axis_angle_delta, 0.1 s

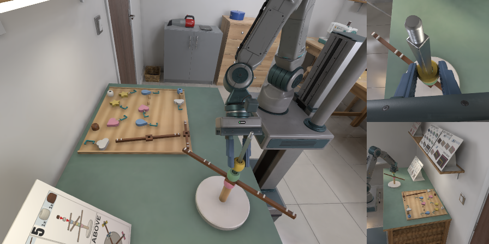R 389 431 216, -3 66 -75, 100 4 0, 31. Base. Camera 587 721 597, -10 -76 -64, -99 6 8

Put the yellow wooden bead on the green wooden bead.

position: 0.1 -0.1 -1.9; rotation: -0.37 -0.87 -0.33 0.1; gripper: 0.0
base: 0.0 0.0 0.0
